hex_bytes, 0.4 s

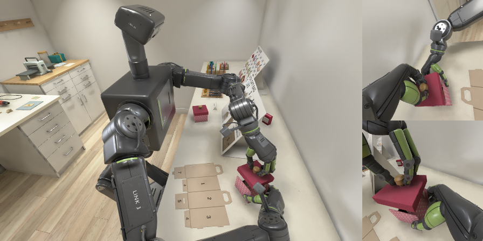R 238 605 344, -26 69 68, 94 0 35, 76, tips 16 5 126, 20 96 125, 4 96 126, -12 92 122, -28 94 108. L 228 501 372, -1 100 -1, -64 0 77, 16, tips 15 -32 124, 21 -63 125, 4 -63 126, -13 -58 121, -28 -59 109. Base. Camera 641, -4 59 81, 100 7 0

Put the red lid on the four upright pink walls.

8058018028008008005C98008008008008008008008008008008008008008008007FA7FD82F7FB812805FDC800800800800800800800800800800800800800800800800800800
